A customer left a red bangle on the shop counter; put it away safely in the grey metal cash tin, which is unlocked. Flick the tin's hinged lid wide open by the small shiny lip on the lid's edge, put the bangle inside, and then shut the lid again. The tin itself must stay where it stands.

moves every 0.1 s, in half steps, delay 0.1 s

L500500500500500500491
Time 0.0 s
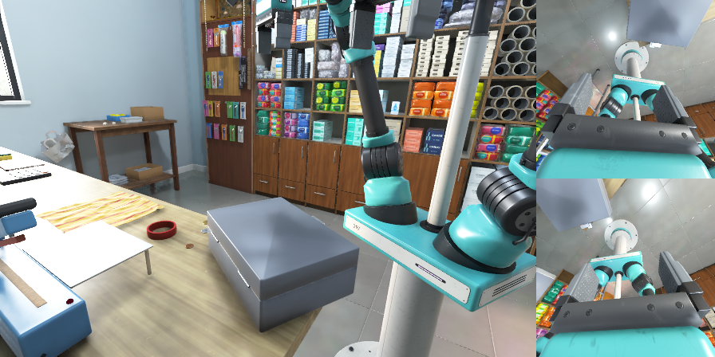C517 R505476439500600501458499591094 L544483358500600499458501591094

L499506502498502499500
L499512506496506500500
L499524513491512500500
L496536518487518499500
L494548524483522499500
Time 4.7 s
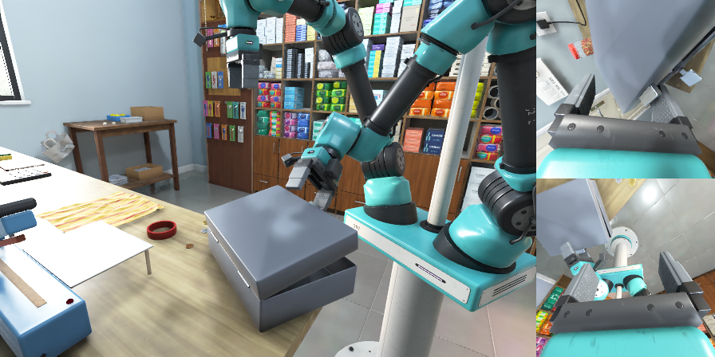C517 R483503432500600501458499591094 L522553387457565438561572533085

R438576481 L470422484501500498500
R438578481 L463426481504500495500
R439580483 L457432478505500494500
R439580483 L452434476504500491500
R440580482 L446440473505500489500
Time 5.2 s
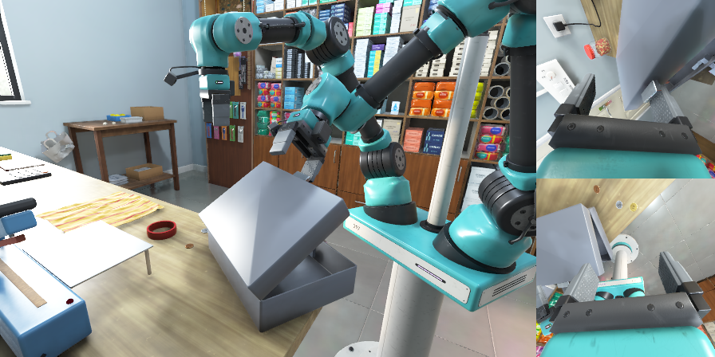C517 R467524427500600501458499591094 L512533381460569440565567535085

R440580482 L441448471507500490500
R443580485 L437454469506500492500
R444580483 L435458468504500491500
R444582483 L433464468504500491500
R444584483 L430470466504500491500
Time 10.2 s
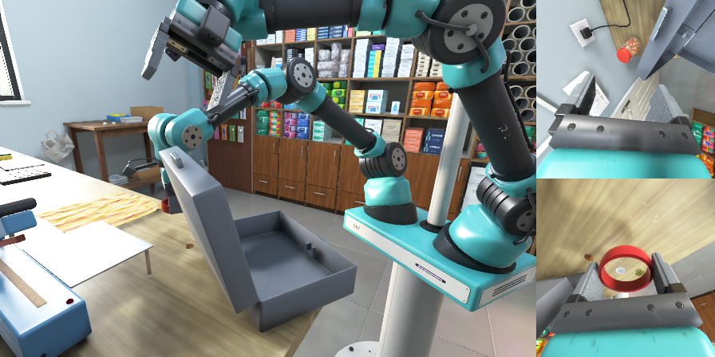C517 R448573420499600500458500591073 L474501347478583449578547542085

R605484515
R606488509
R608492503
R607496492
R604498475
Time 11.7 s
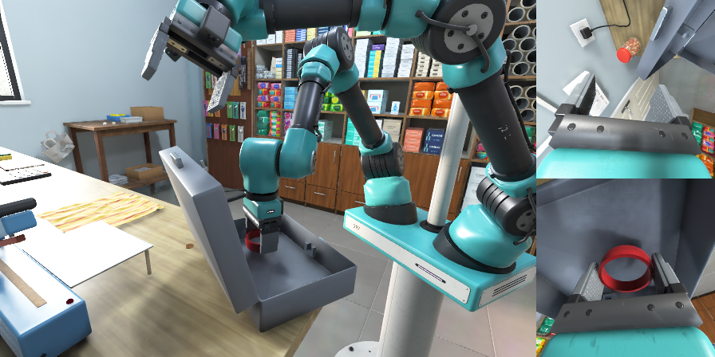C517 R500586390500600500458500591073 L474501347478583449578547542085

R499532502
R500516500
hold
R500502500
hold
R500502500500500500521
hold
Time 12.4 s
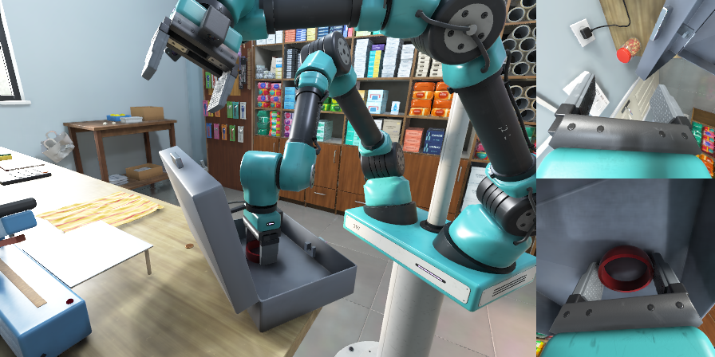C517 R500590390500600500458500591073 L474501347478583449578547542085

hold
hold
hold
hold
R500496500
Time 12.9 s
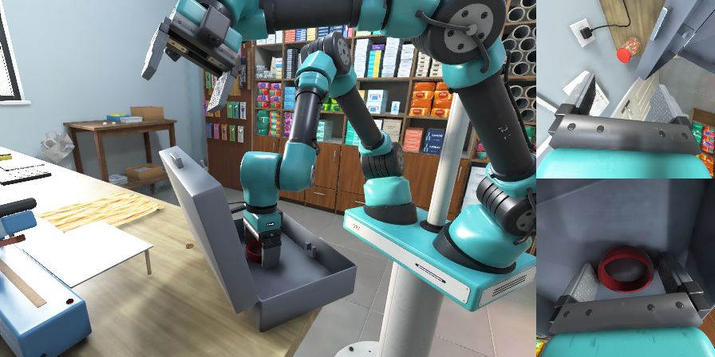C517 R500591390500600500458500591094 L474501347478583449578547542085

R500486500
R500474500
R500452500
R501434503 L499502502
R512426517 L500512511505502498500
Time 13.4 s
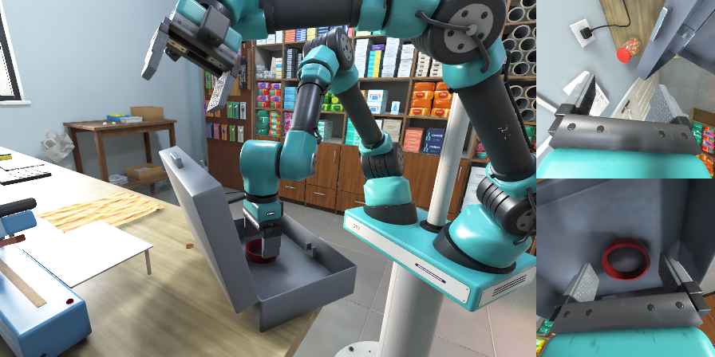C517 R500581391500600500458500591094 L474501347478583449578547542085

R524430535 L500526524511504496500
R540456558 L501546542519506493500
R549482575 L498568554526508490500
R552504579 L495584555531508490500
R548516573 L494590543531508490500
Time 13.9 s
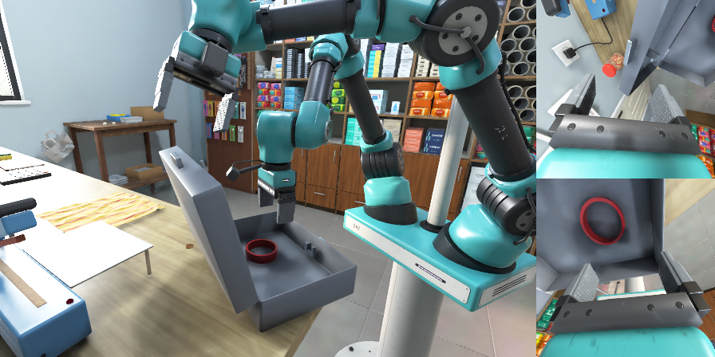C517 R511571407500600500458500591094 L473516358481593468583533545085

R540524558 L493586521520506494500
R527528537 L489576500510502498500
R514526517 L491560491
R504522506 L493540492
L496520494
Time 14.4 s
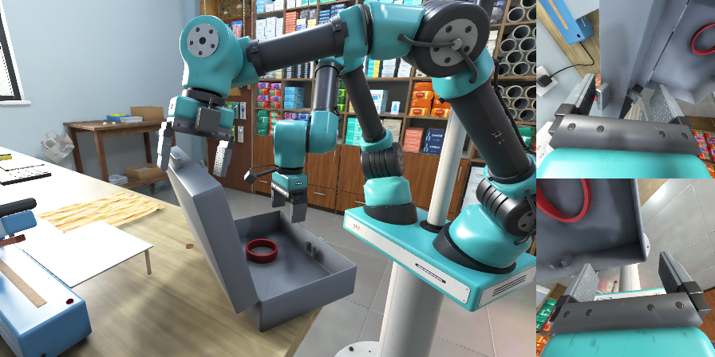C517 R517577416500600499458501591094 L471535360483596478585526546085

R498504499 L501496503
hold
hold
R500500500
hold
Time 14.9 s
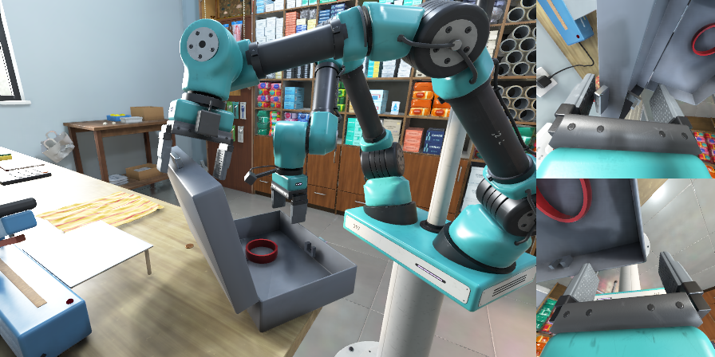C517 R517577416500600500458500591094 L471534360483596478585526546085

L501500498
R500504500 L503508499
R500506500 L509512500
L524502509
L540486518
L556482527
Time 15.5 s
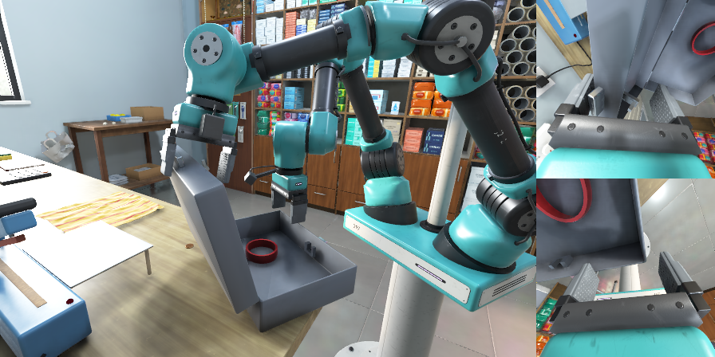C517 R517577416500600499458501591094 L475535362483596478585526546085

L564482533
L568486535501500498500
L566490534
L564496533
R499502502 L559500529
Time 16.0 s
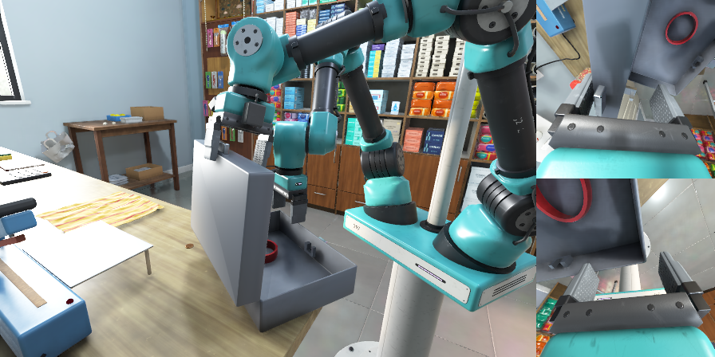C517 R517577416500600499458501591094 L492531371483596478585526546085

R500490511 L554506527499500502500
R500474524 L547512523498500505500
R497466549 L541518521495500511500
R496468577 L537522519492500514500
R496474591 L536526518491500516500
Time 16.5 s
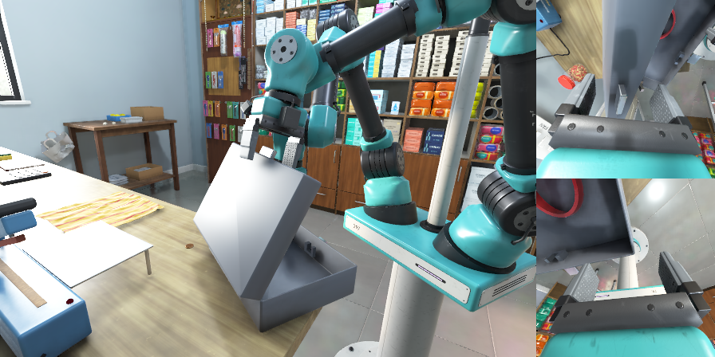C517 R516572424500600500458500591094 L505534378477594475583533545085

R495480594 L536530517491498516500
R495486594 L538536517486496516500
R496490591 L542542519479496517500
R497494569 L542548519476494518500
R498496548 L538552517476492518500
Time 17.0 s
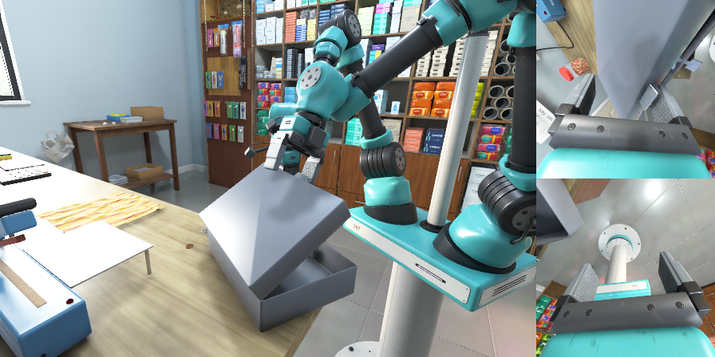C517 R515567449500600499458501591094 L516544384464584460576551540085

R498498523 L533554515479490517500
L529554513479490517500
L522548510480492515500
L516544507483492512500
L511540505490494507500
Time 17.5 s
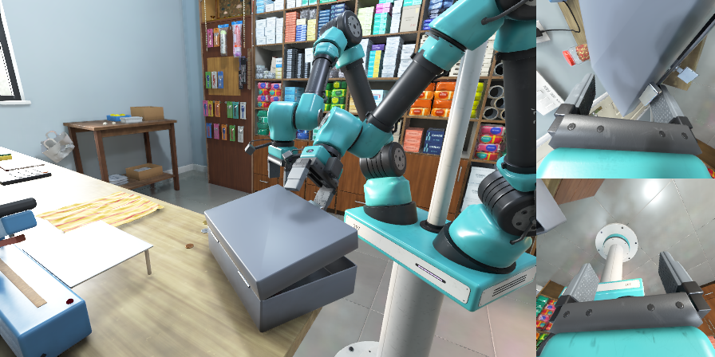C517 R514567453500600500458500591094 L524558388456568442563570534085

L507536503495496502500
L507530503
L511524505
L522496510
L530464516
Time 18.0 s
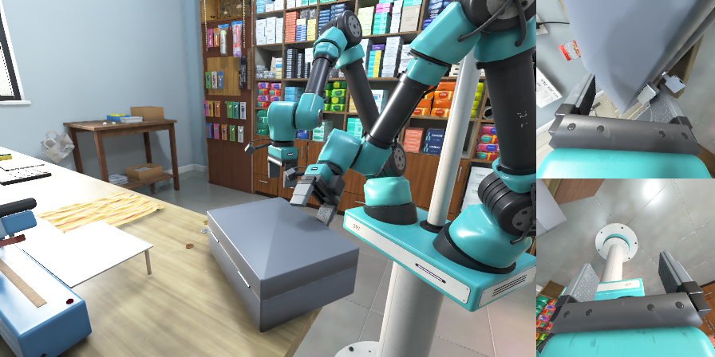C517 R514567453500600500458500591094 L527567389457565438561572533085

L519434511
L500418500
L493428497
L493452497
L495476498
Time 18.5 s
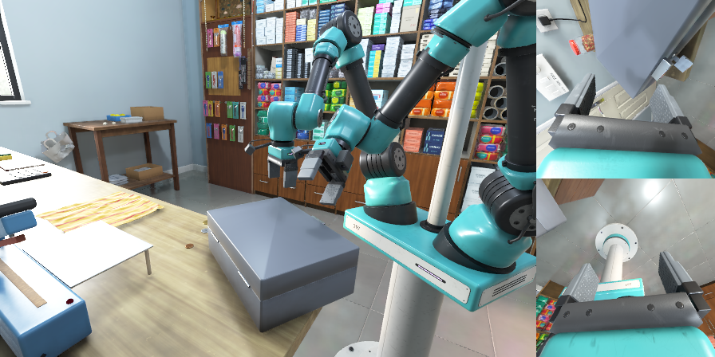C517 R514567453500600500458500591094 L529549390457565438561572533085

hold
hold
hold
hold
hold
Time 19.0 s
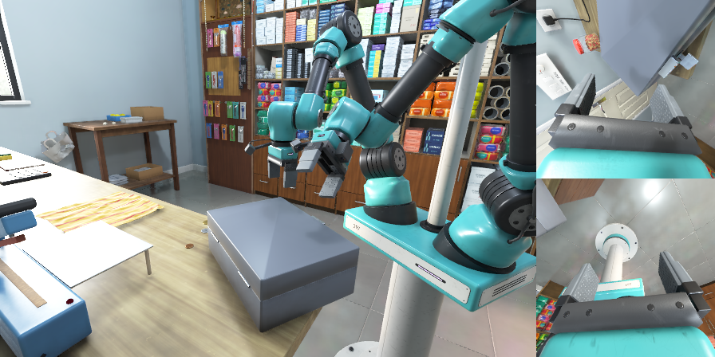C517 R514567453500600500458500591094 L529547390457565438561572533085

hold
hold
hold
hold
hold
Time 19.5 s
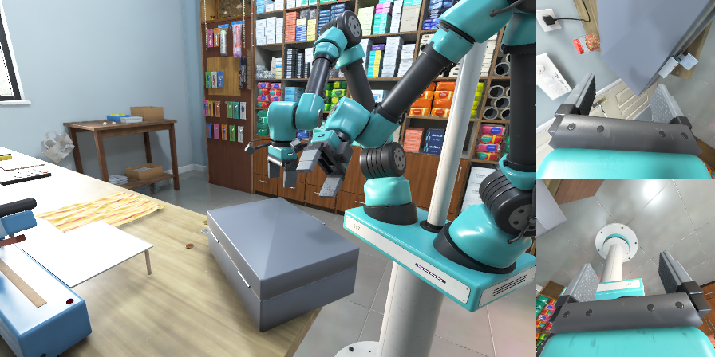C517 R514567453500600500458500591094 L529548390457565438561572533085

done
